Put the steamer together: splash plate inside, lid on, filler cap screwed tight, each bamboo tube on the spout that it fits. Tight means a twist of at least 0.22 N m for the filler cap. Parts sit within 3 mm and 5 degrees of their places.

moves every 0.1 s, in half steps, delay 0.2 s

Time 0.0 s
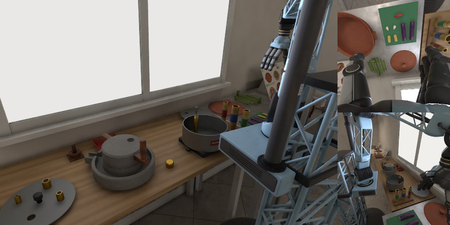C524 R673567589501600501410501456152t500408676i530590678m500590678r470590678e640464483

hold
B500500503
B500500509
B499500519
B499500529
R497500500 B498500539
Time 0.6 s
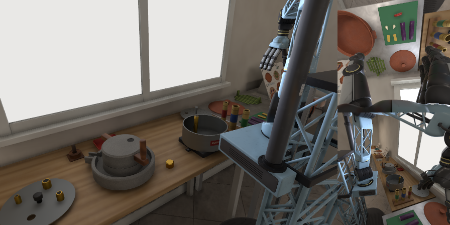C524 R670567590500600501411501455152t500408676i530590678m500590678r470590678e640464483

B498500547
R497500500 B498500555
B498500562
B497500568
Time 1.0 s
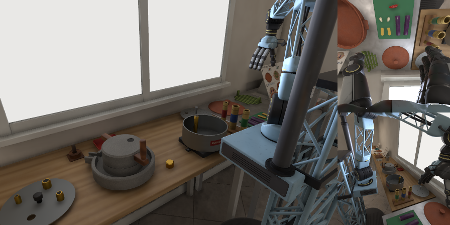C524 R652567593500600501417501445152t500408676i530590678m500590678r470590678e635464483

B497500573
R497498499 B497500576
B497500579
B497500580
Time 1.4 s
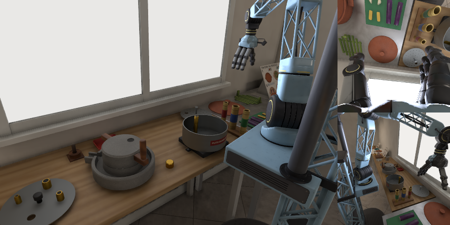C524 R620567593500600501429501429152t500408676i530590678m500590678r470590678e626464482

R502500499 B497500580
B497500578
B497500575
B497500571
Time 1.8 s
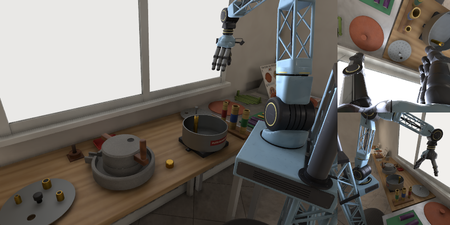C524 R585567586500600501448501415152t500408676i530590678m500590678r470590678e616464479

B498500566
B498500559
B498500552
R502500500 B498500544
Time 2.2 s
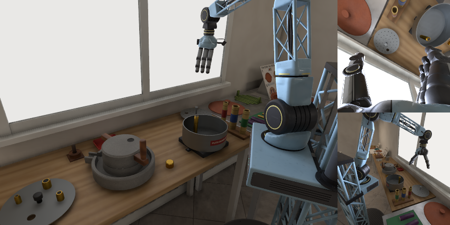C524 R556567573500600501466501406152t500408676i530590678m500590678r470590678e608464475

B499500535
R502500502 B499500525
B499500516
R504500503
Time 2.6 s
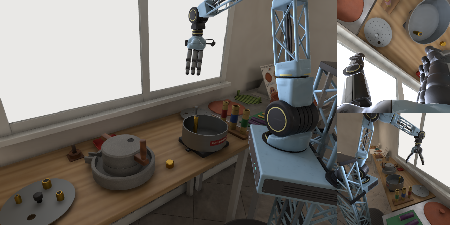C524 R540567563500600501477501403152t500408676i530590678m500590678r470590678e603464471

hold
hold
hold
R500502500
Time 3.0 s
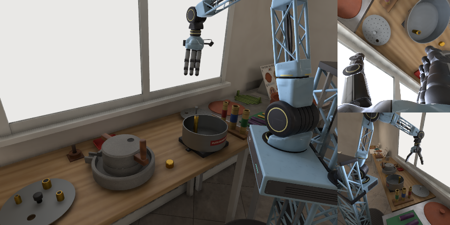C524 R538567561500600501479501402152t500408676i530590678m500590678r470590678e602464470

R503510505t500503500i500496500m500496500r500496500
R505522513500502500500t500507500i500493500m500493500r500493500
R511540523500504500500t500510500i500491500m500491500r500491500
R514558532498508500500t500510499i500490499m500490499r500490499
R520576541498510502500t500509499i500490499m500490499r500490499
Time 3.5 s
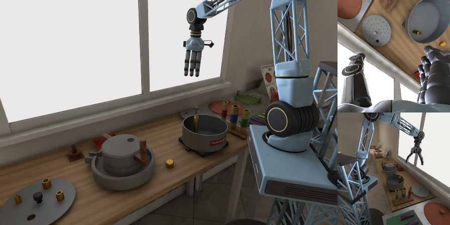C524 R539569562500600501478501402151t500411676i530586679m500586679r470586679e602465471

R520590547498514502500t500507500i500490500m500490500r500490500
R523598552498516502500t500507500i500490500m500490500r500490500
R525600555498518502500t500507500i500489500m500489500r500489500
R525600555498518502500t500507500i500489500m500489500r500489500
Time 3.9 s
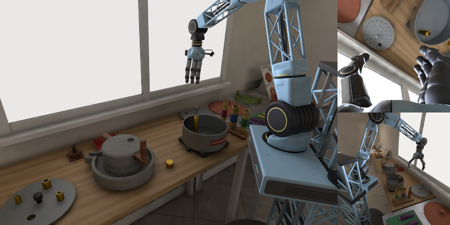C524 R543584571500600499471499404127t500422676i530573678m500573678r470573678e599469482

R525600553498518502500t500508499i500489500m500489500r500489500
R524600550500516502500t500508499i500489500m500489500r500489500
R524596550500516502500t500509499i500488500m500488500r500488500
R521584544500512500500t500509500i500488500m500488500r500488500
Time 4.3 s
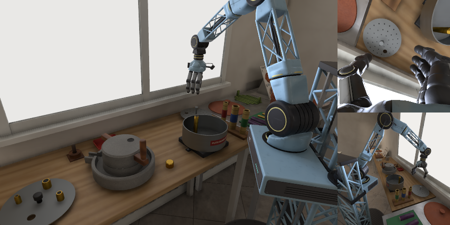C524 R548605582499600496459496409106t500430676i530560678m500560678r470560678e596477497

R517568534500508500500t500510500i500488500m500488500r500488500
R509546523502506500500t500511500i500495500m500495500r500495500
R506526511t500510500i500495500m500495500r500495500
R503514505t500510500i500496500m500496500r500496500
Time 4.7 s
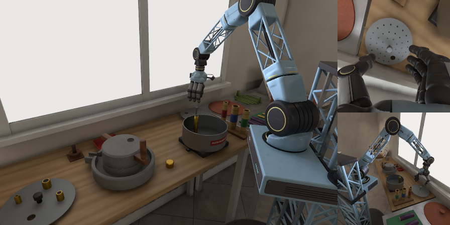C524 R552623591498600495451494413082t500440676i530546678m500546678r470546678e594486510

R502510502t500511500
R502504502500500500500t500503500i500498500m500498500r500498500
R500500500t500510499i500494499m500494499r500494499
Rt500502500i500499500m500499500r500499500
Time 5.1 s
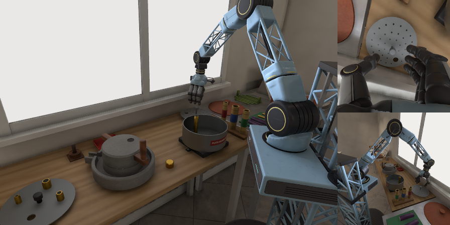C524 R553628593498600496450495414065t500452676i530540678m500540678r470540678e594488513

hold
Rt500501501
Rt500501500
Ri500501500m500501500r500501500
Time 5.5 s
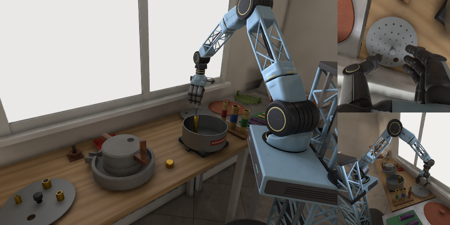C524 R553628593498600495450495414058t500458676i530539678m500539678r470539678e594488513

Rt500501500
R500502500t500502500i500498500m500498500r500498500
R498516502t500505500i500495500m500495500r500495500
R496532501t500508500i500491500m500491500r500491500
R496550501t500510500i500489500m500489500r500489500
R498558500500500502500t500512500i500489500m500489500r500489500
R500550500t500512500i500489500m500489500r500489500
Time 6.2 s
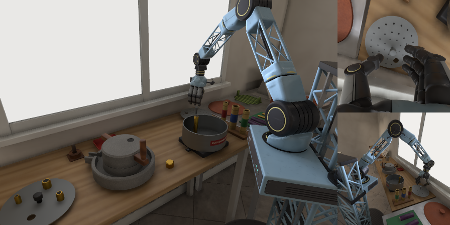C524 R553631593498600495450495414049t500462676i530535678m500535678r470535678e593490514

R500532500t500512500i500488500m500488500r500488500
R498514500t500512500i500489500m500489500r500489500
Rt500501500i500500499m500499500r500500499
Rt500503498i500501499m500499498r500501499
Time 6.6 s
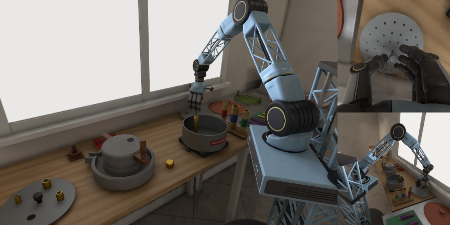C524 R552641593497600495450494414023t500475676i530521678m500521678r470521678e592494519

Rt500506496i500501499m500496497r500501499
Rt500508496i500498499r500498499
Rt500508497i500496499m500493498r500496499
hold
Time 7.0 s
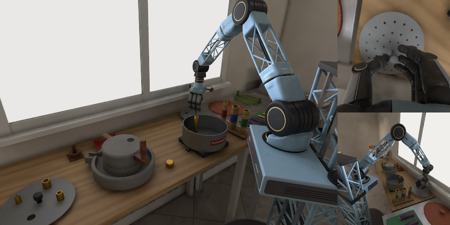C524 R552641593497600495450494414020t500478675i530518677m500521678r470518677e592495519

Rm500492498
hold
hold
R503486495
R507472487500502500500m500491497
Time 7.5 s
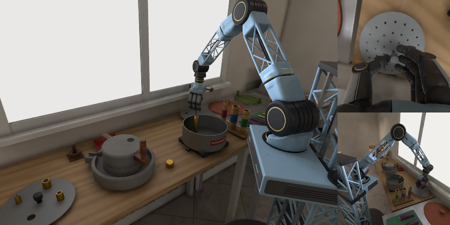C524 R552641593497600495450494414019t500479674i530515676m500522678r470515676e592495519

R515454468500506500500
R522442447500510500500
R521420433500516498500
R514402427498520498500
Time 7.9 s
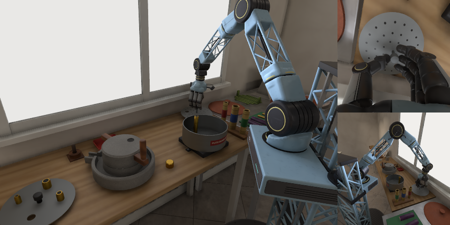C524 R554637590497600495448494414019t500480674i530515676m500522678r470515676e593491515

R495392431498524500500t500506499m500490497
R479390438498526500500
R461394436498530500500
R451406426498530500500
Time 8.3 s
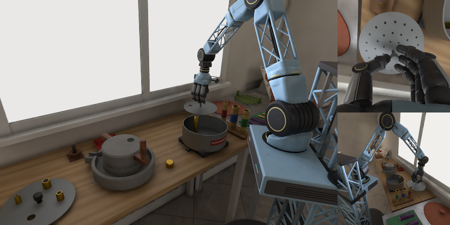C524 R556618576496600496437495422019t500480675i530514676m500522678r470515676e597477497

R457434407498530500500
R469462387496530499500
R488490375496530499500
R503508372498528500500
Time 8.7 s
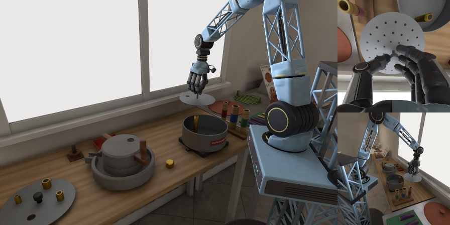C524 R547599560495600497422495437019t500479675i530514676m500522678r470515676e598467478

R518522373498526500500
R523528378498524500500
R525528395498520500500
R523526413498514500500
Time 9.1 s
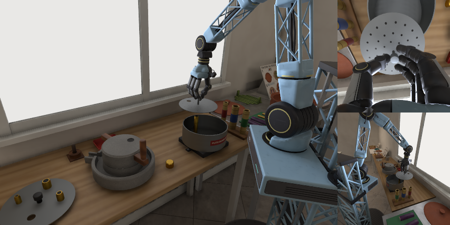C524 R547600534495600498411494455019t500480675i530514676m500522678r470515676e603462460

R519520443498508500500
R511514468
R505508485
R504504491498502500500
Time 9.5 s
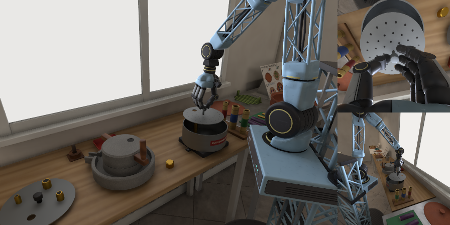C524 R551606516494600498406494465019t500479675i530514676m500522678r470515676e608459449

R503502495
R500500498500500500500t500507498i500499500m500489497r500499500
hold
R500498500
